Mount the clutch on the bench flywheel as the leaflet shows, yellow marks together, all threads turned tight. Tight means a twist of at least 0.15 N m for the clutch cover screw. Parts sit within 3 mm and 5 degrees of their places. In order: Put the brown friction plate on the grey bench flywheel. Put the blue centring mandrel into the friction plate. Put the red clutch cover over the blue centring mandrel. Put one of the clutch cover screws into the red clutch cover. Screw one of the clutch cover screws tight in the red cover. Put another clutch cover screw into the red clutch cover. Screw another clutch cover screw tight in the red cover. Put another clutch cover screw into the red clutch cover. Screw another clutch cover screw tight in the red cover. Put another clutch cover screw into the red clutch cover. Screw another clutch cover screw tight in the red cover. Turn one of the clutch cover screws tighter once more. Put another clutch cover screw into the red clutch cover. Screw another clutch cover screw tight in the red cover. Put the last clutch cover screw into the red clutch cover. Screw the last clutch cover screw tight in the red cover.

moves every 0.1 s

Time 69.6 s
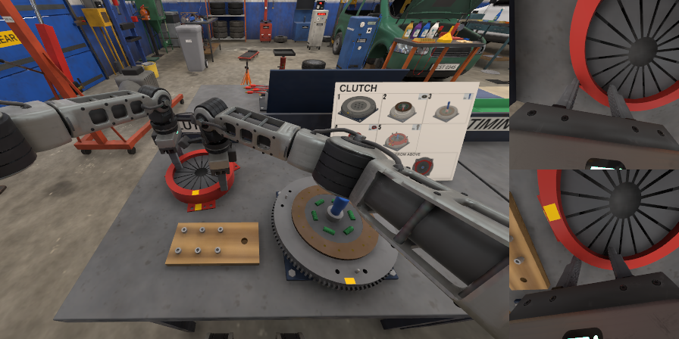C544 R477599340500600498483502598050e537546301 L437599362500600502518502402051e409532296 E500544

R500500506502512500500 L501500495498513500500
R500500507502515500500 L501500494498516501500
R502498508501517500500 L501499493498517501500
R503492509 L501492491497516501500
R505484510500513500504 L501485490
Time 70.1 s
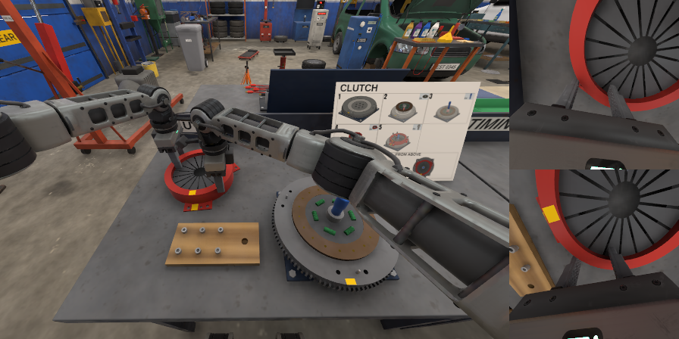C544 R476598338500600499491501600052e538546300 L437598363501600502509502400053e409532295 E500544

R506477511 L501478489
R508475512 L502475490
R507481512 L502482490
hold
R507492513
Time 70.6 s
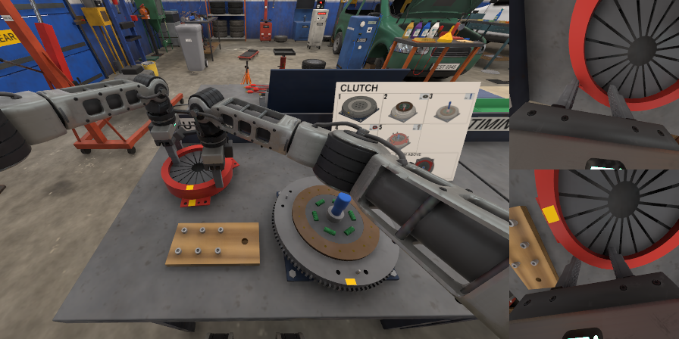C544 R476593338499600497492503600052e538543301 L437593363500600502509502400053e409529295 E500544

hold
hold
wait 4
R515486508 L510487486
R524480504503511499500e523499505 L519481482e496487498
R531475500 L526476479
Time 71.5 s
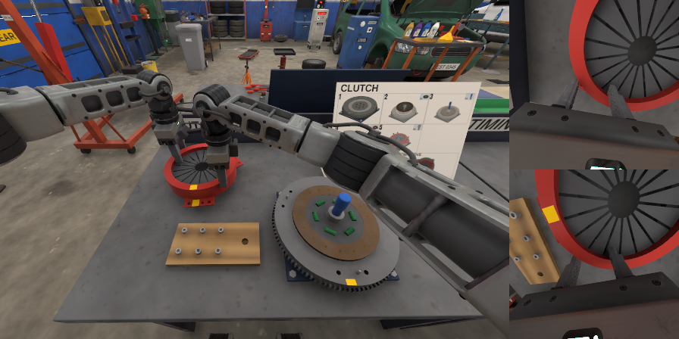C544 R479591336499600498492502600052e543544301 L441591361500600502509502400053e409527295 E500544

R533473498503511499500 L528474477498512501500
R534473498e534488506 L529474477
R534473498503511499500e535479506 L529474477498512500500
R534473498e536474504 L529475477
R534472497503512498500e534471502 L529474476498512500500
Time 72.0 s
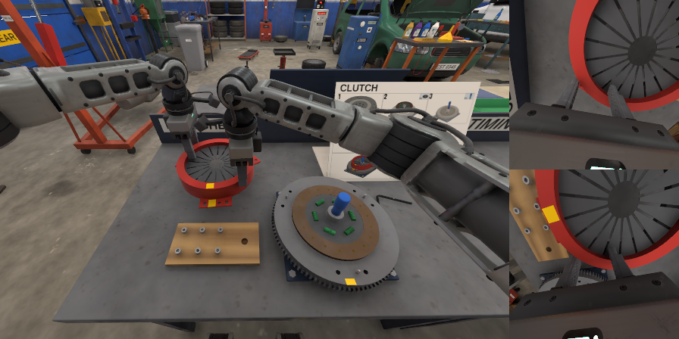C544 R495580328499600498493502600052e560539304 L457580354500600502507502400053e411522296 E500544

R537472496e537467499 L532473475
R540472494e538471496 L535473474498513501500
R542472493503512499500e539478493 L537473473
R542472492e539476489 L537473472
R542471493503512498500e537475487 L537473472498513500500
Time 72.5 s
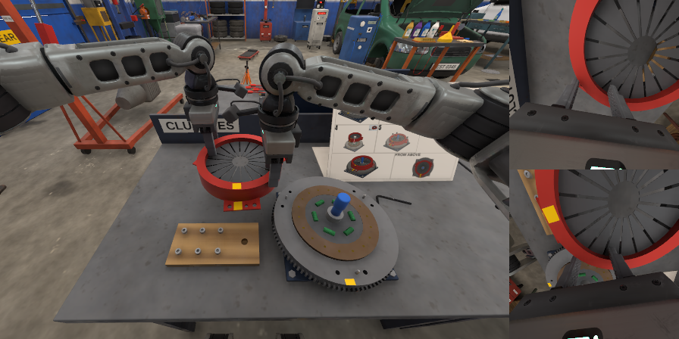C544 R511572320499600498495502600052e580528301 L473571346500600502506502400053e417517298 E500544

R542471492 L537473472
R542473492e535481482 L537474472
R543473492503512499500e536476478 L537474472499513501500
R544477490 L539478470
R544480489503513499500 L539482470498513501500
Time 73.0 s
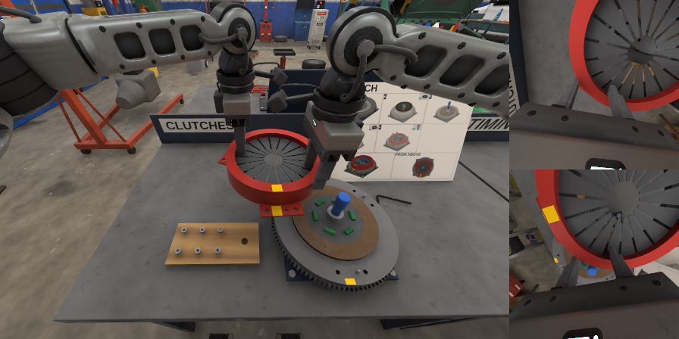C544 R532561309499600498496502600052e599520291 L495561336501600503504503400053e429511301 E500544

R544486489 L540487470498514501500
R545489489 L540491470
R546492488503512498500 L540493469
R545492488 L540493469499513501500
R545492488503512498500 L539493469499513501500
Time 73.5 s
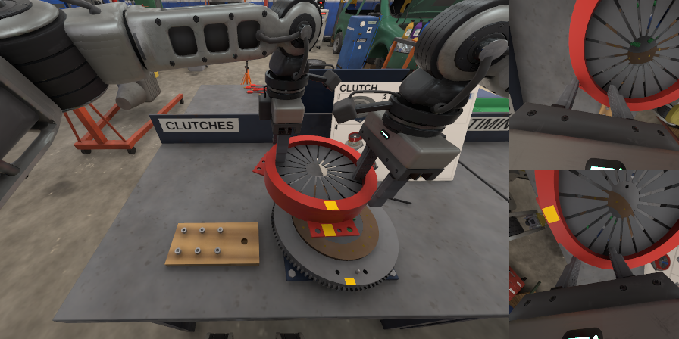C544 R553560298500600499499501600052e616522274 L517560326501600503502503400053e445509302 E500544

R544492489503512498500 L538494469
R539497491503513498500 L533499472498513501500
R531504495 L525505476
R519512501 L513513481498513501500
R510516505 L504518485
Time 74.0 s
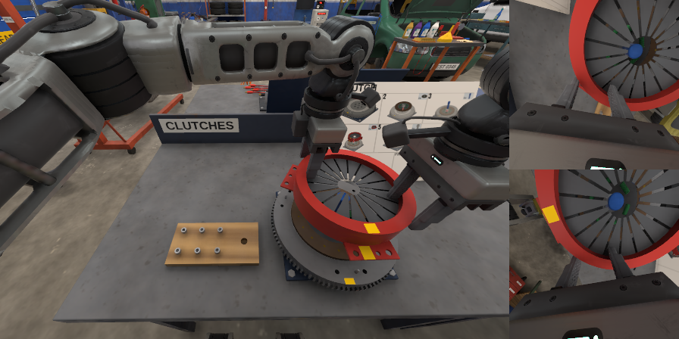C544 R566566292500600499501501600052e626525256 L530566320502600503500503400053e459511302 E500544

R506518508503512498500 L499520488498513501500
R505517509 L498519488
R506514509 L498516488
R506511509 L498513488
R506507509 L498509488
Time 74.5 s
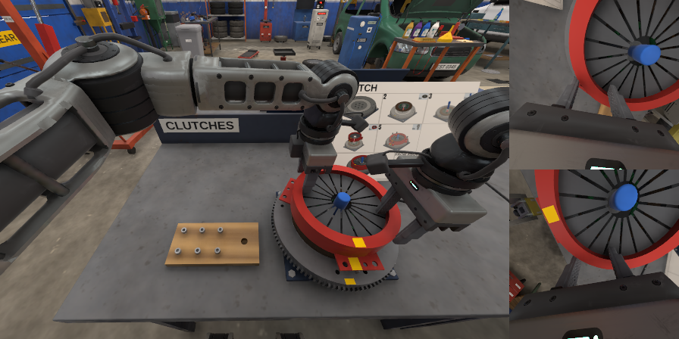C544 R566577291500600499502501600052e627529254 L530577320502600503499503400053e459517303 E500544

R506504509 L498506488e500501500
R506499510 L498500488e499496499
Re500495500 Le499495499
hold
hold
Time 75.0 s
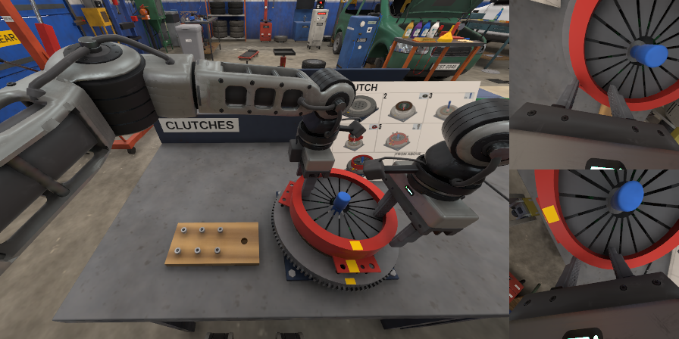C544 R566580291500600499502501600052e627528253 L530579320502600503499503400053e459517303 E500544

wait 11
L498494488
R505494508 L497496487
R504495507 L496497486499512501500
R504496508503511498500 L496498486
R505496509 L497498488
R506497510 L498499488
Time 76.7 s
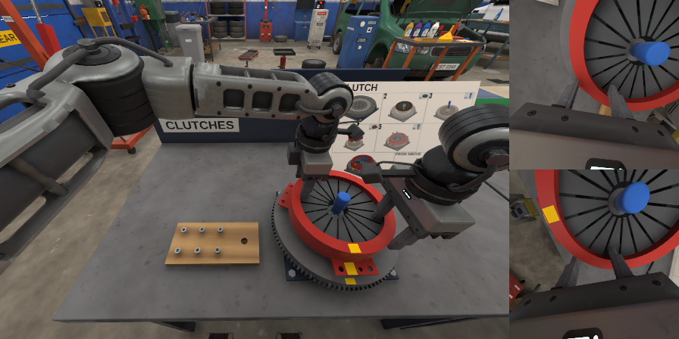C544 R566581290500600499502501600052e627529254 L530581319502600503499503400053e458518303 E500544

R506497510 L499498489
R508496511 L500497489
R508495512 L501497490
R505494511 L497497490
R503494511 L495497489
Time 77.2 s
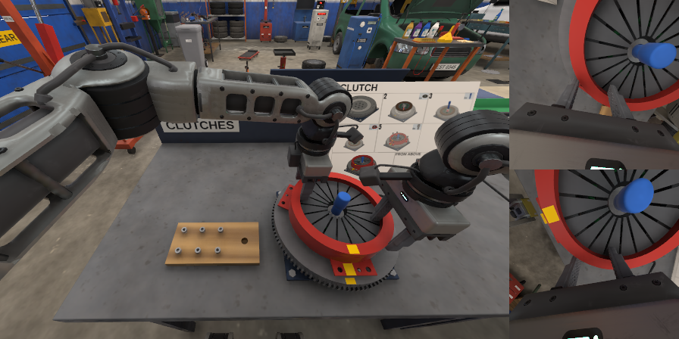C544 R566583291500600499502501600052e627529254 L530583320502600503498503400053e459519303 E500544

R504494508 L496496486
R506494506 L498496484
R509494509 L501496487
R509495512 L501496490
R508496511 L499498490
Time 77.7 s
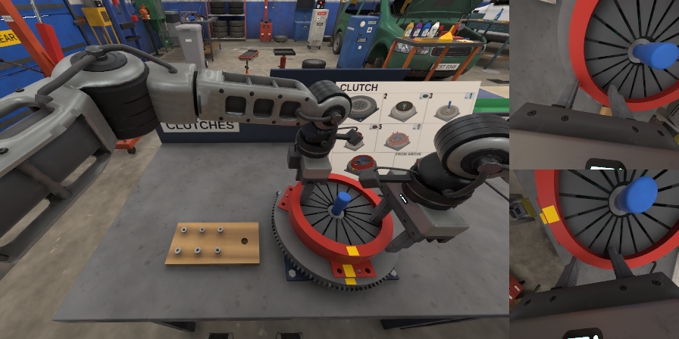C544 R566584290500600499502501600052e628530253 L530583320502600503498504400053e459519303 E500544

R506497510 L497499488
R505497510 L497500488
R505498510 L497500488498511501500
hold
hold
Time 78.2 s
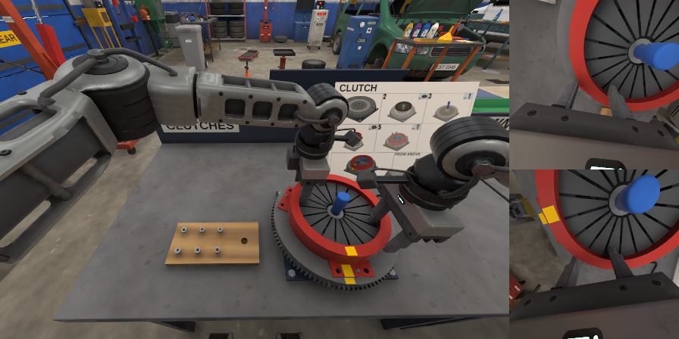C544 R566585291500600499502501600052e627530254 L530584320502600503498504400053e459520304 E500544

hold
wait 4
R504498507504507498490 L499500490498507501490
R502498505504503498528 L500500493498503501527
R502498505504499498500 L500500492498501501500
R500499501501496499500 L501500493498499501500
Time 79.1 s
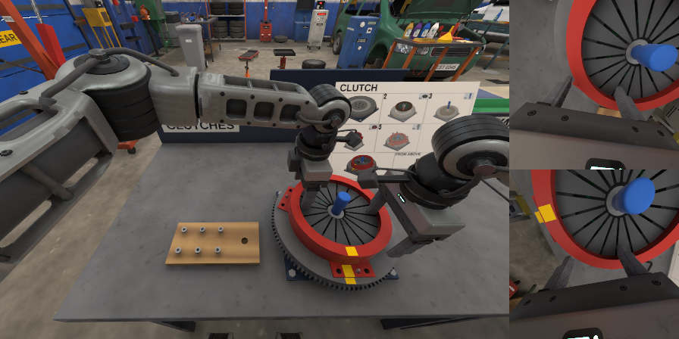C544 R566584292501600502499498600080e628530254 L530584318502600502502502400080e459520304 E500544

R500500500501493500500 L500499499499495501500
R500500500501493500500 L500500500500493500500
R500500500500495500500 L500500500500495500500
hold
hold
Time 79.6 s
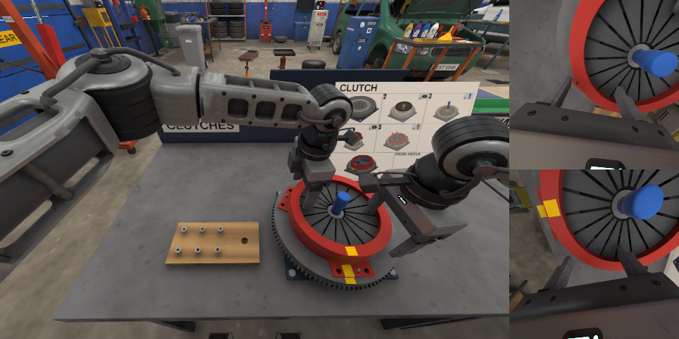C544 R566584292501600502490498599080e628530254 L530584318501600502510502400080e460520304 E500544

hold
L499487500
R500497500 L496475500500500500480
R499487500 L484471500500495497500
R496475500500502500460 L469476500501490494500
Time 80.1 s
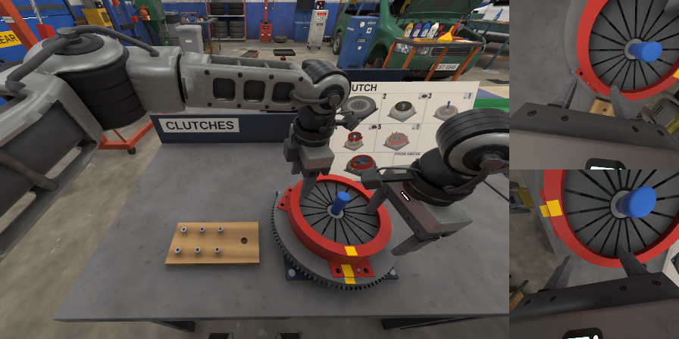C544 R566581292501600502491498600078e627529254 L526575318504600502514502401060e455515304 E500544

R486469502500508499460 L454483501502486492500
R474469505500516500466 L445489501502484492500
R459475508500523500500 L441492501502483492500
R448483509499528500500e465485558 L441492500502483491500
R442494509499529500500 L440492500503484491500
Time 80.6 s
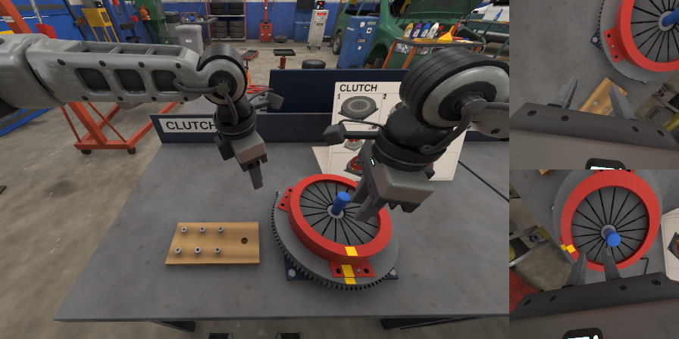C544 R547568295502600501527499596028e617524274 L496569318518598511543502410060e420513299 E500544

R440502508500529500500 L440492499504484492500
R440510507500529501500 L440493499504484493500
R442515507500529501500 L440492499505483493500
R443519506500528501500 L440492498505483493500
R442520505501528501500 L440492497506484494500e454511441
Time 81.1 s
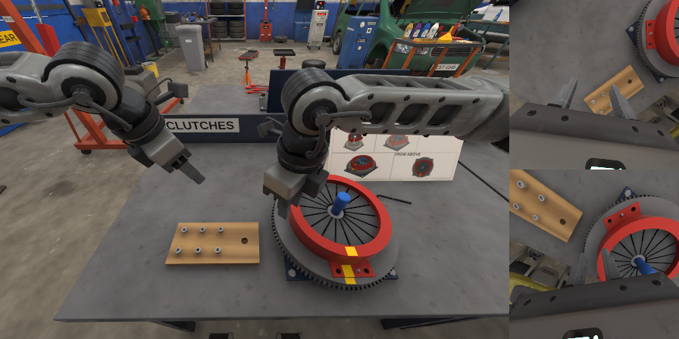C544 R518574299502600500568499573028e589523298 L467566318526593525566501425060e387517276 E500544

R442521504501529501500 L439492497506484494500e461512436
R442521504500529501500 L439492497506483494500
R442521503500528501500 L439492496507483495500
R443521503500528501500 L438492496507483495500
R446520502501527501500 L438492495507484495500
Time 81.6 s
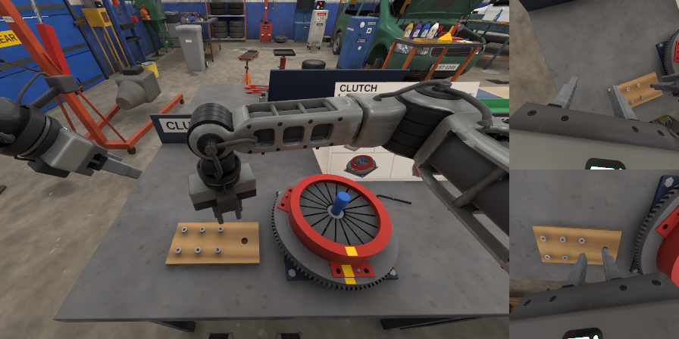C544 R484586301501600499597499524028e559529305 L431561316525585546588501452060e372526240 E500544

R450519502501525501500 L438491494508484496500
R462518501501519501500 L438491493508483497500e504519444
R475517501500513500500 L438491493508483497500e508518451
R487515501500507501500 L438492493509483498500e511517457
R495512501 L438492492509483498500e512515461
